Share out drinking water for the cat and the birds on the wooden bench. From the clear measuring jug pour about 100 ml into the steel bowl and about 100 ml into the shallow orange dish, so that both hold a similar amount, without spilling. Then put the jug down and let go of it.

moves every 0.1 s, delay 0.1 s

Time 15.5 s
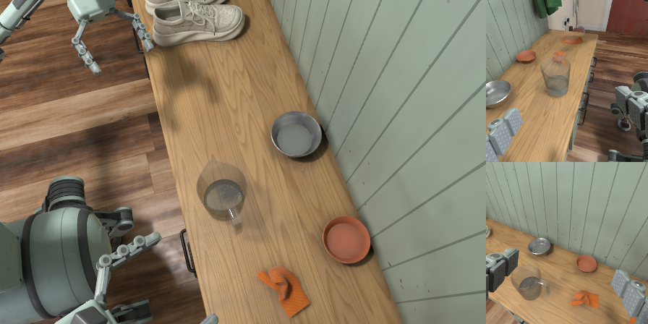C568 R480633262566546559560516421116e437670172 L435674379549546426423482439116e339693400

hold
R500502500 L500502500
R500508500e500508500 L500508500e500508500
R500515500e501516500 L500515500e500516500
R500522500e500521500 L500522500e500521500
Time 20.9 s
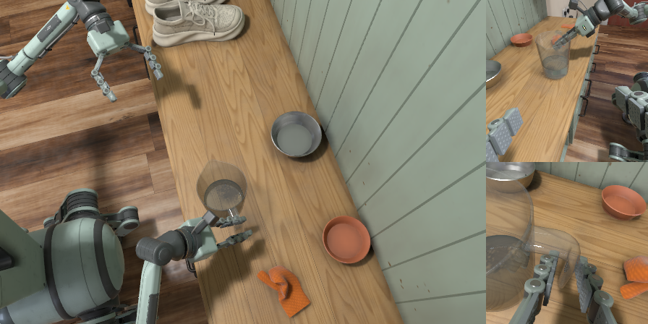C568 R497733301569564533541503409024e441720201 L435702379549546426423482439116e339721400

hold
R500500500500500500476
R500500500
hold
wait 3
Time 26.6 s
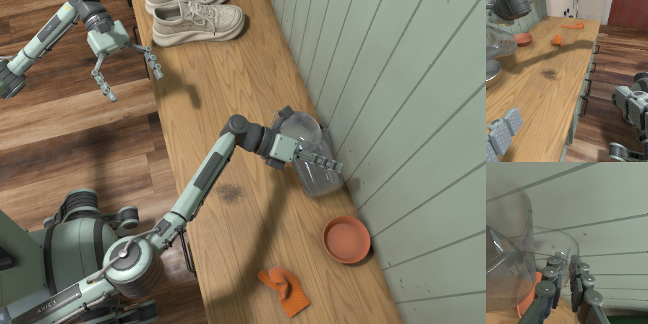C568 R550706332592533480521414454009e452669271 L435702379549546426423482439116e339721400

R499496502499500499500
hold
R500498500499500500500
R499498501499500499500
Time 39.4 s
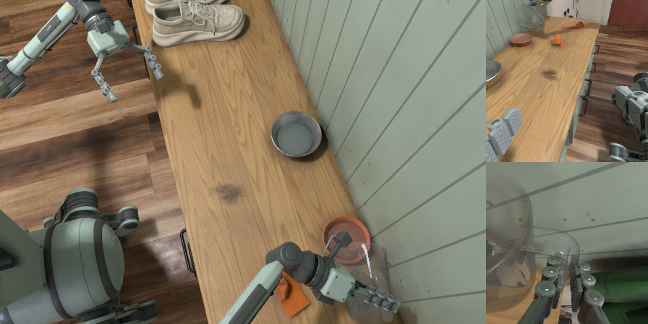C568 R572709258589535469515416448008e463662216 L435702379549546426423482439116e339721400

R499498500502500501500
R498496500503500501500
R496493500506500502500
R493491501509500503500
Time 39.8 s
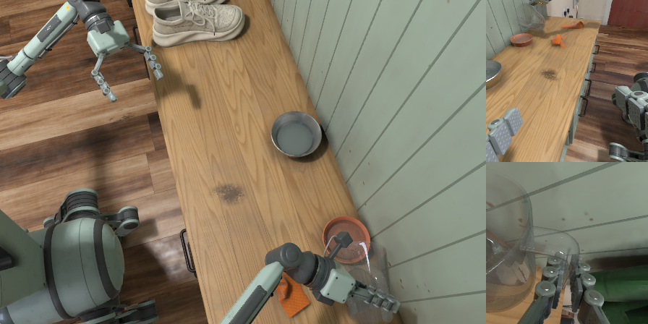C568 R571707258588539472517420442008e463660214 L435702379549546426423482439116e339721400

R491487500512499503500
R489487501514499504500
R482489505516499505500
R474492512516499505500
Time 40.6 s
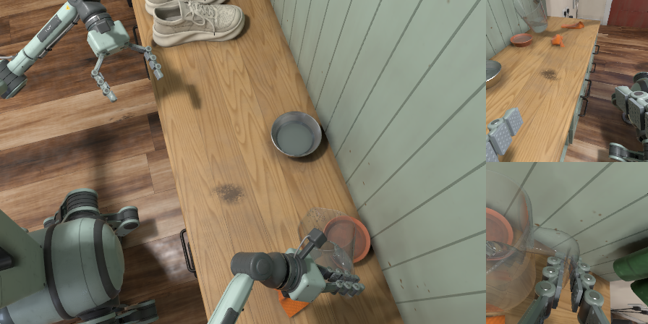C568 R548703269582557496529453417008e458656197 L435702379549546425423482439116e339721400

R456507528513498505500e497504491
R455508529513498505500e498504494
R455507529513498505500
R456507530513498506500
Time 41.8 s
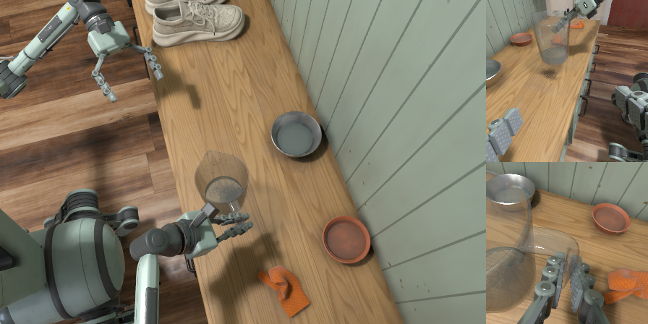C568 R497722301569564533540504409009e458669197 L435702379549546426423482439116e339720400

R499532500
R500526500
R500517500
R499510500
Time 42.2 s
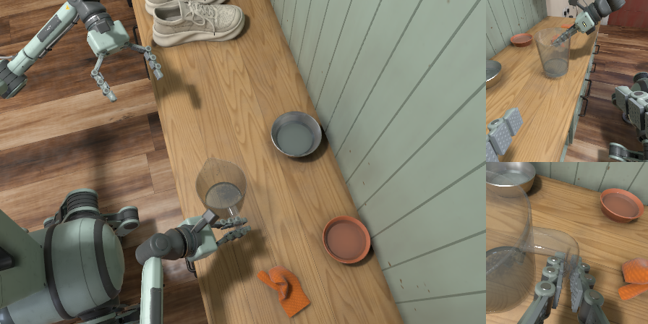C568 R498732301569564533540504409009e458676198 L435702379549546426423482439116e339721400

R499504500
hold
hold
hold
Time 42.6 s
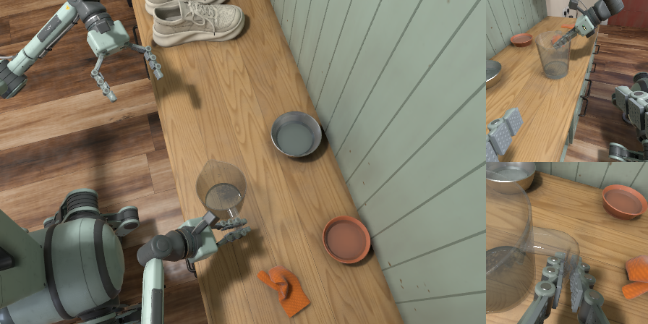C568 R497733301569564534541504409008e458676197 L435702379549546426423482439116e339721400

hold
R500500499
hold
R500501499
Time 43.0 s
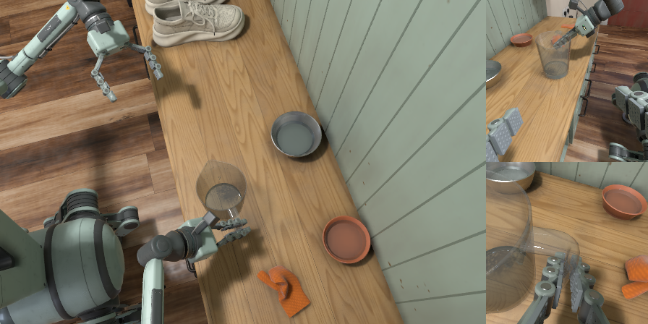C568 R497733301569564534541504409008e458676197 L435702379549546426423482439116e339721400

hold
hold
R500501500500500500516
hold
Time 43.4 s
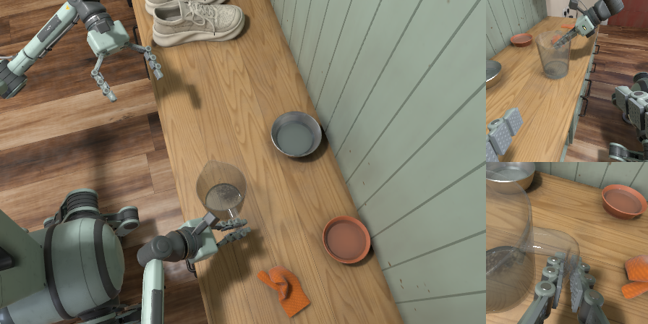C568 R497733301569564534541505409008e458677197 L435702379549546426423482439116e339721400

hold
hold
hold
hold
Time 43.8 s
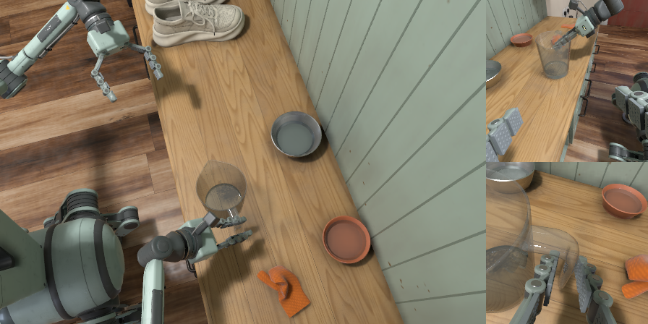C568 R497733301569564534540504409025e458677197 L435702379549546426423482439116e339721400

R498498499
R495495497
R490490495e499491496
R485486493
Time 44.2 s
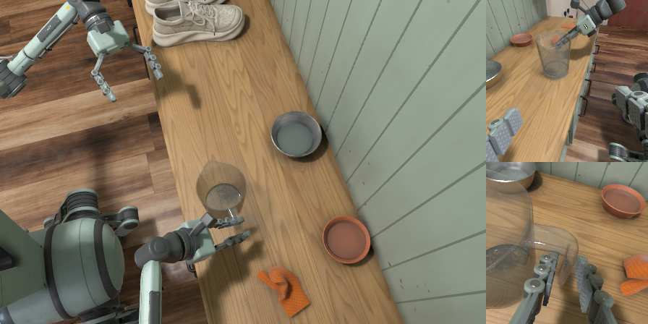C568 R494730299569564534541504409025e458675196 L435702379549546426423482439116e339721400

R482483491
R482481489
R486483483
R494487473
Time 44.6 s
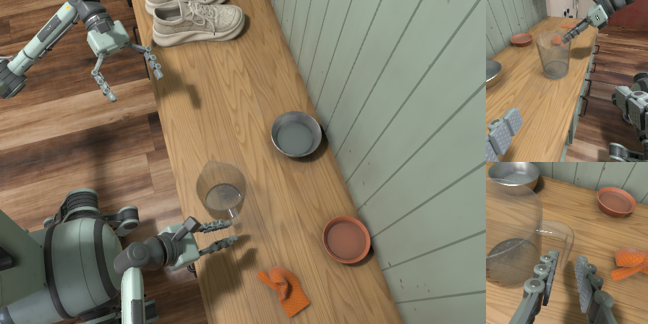C568 R487723294569564534541504409025e455671190 L435702379549546426423482439116e339721400

R502490468
R506493467e479492466
R507496473e482492473
R505498482
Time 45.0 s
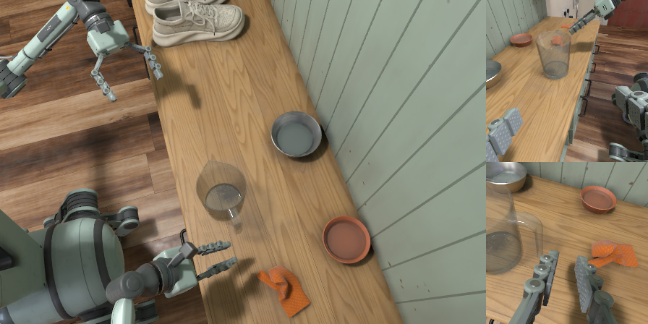C568 R489720281569564534541505409025e447668175 L435702379549546426423482439116e339721400

R503500490
hold
hold
R500500500
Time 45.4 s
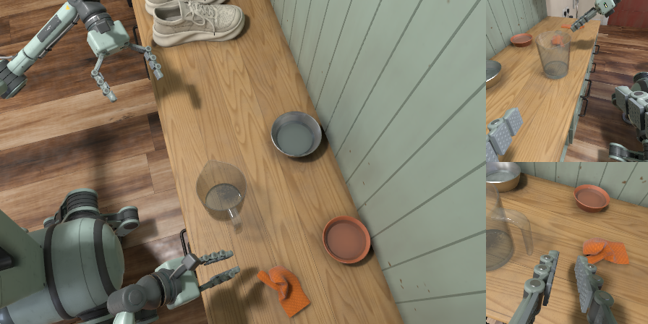C568 R490720278569564534541505409025e445668173 L435702379549546426423482439116e339721400

hold
hold
hold
hold
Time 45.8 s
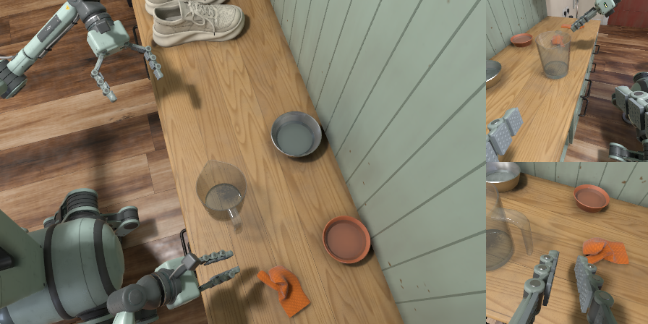C568 R490720278569564534541505409025e445668173 L435702379549546426423482439116e339721400

hold
hold
hold
hold
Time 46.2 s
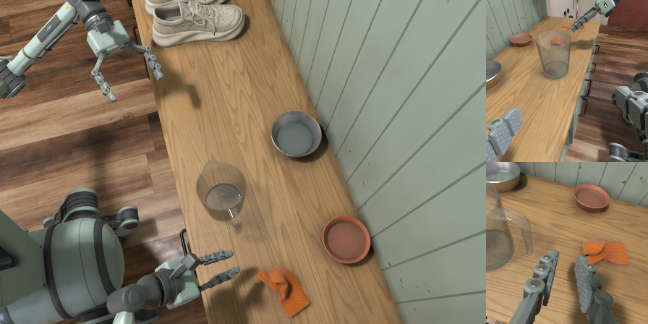C568 R490720278569564534541504409025e445668173 L435702379549546426423482439116e339721400

hold
hold
hold
hold
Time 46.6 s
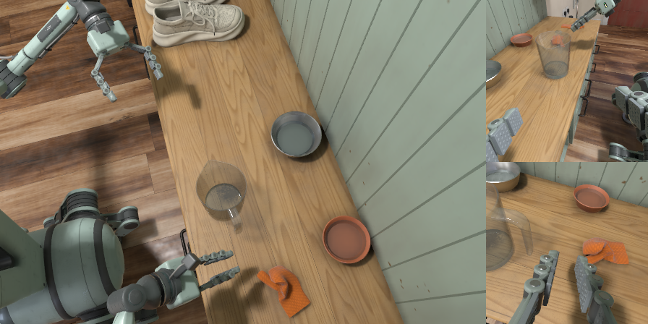C568 R490720278569564534541504409025e445668173 L435702379549546426423482439116e339721400

hold
hold
hold
hold
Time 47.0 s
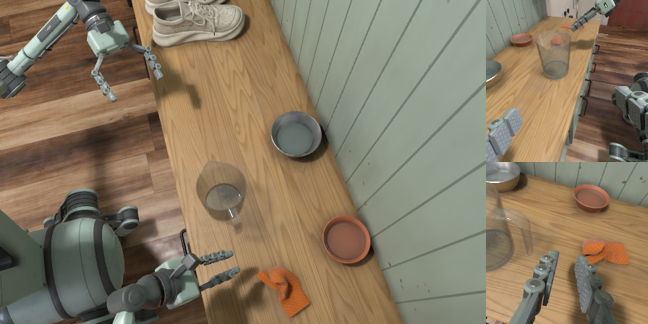C568 R490720278569564534541504409025e445668173 L435702379549546426423482439116e339721400

done
